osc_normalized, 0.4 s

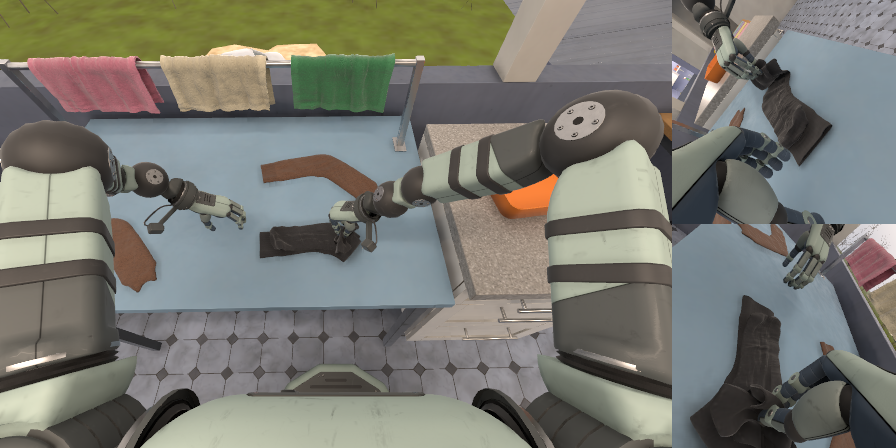R 486 -14 878, -1 0 -100, 49 87 0, 2, tips 14 29 105, 18 44 106, 5 44 105, -11 40 103. L 502 277 876, 1 0 -100, -13 99 -1, 56, tips 12 -5 105, 18 -74 105, 3 -74 105, -10 -74 102. Base. Head 0 57. Camera 125 1 1478, 54 0 -84, 0 -100 0

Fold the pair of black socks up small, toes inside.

[0.104, 0.153, -0.067, 0.011, 0.004, 0.162, 1.00, 0.000, 0.000, 0.000, 0.000, 0.000, 0.000, 0.000, 0.000, 0.000, 0.000, 0.000, 0.000, 0.000, 0.000, 0.000, 0.000, 0.000, 0.000, -0.39, 0.000, 0.000, 0.000, 0.000, 0.000, 0.000, 0.000, 0.000, 0.000, 0.000, 0.000, 0.000, 0.000, 0.000, 0.000, 0.000, 0.000]
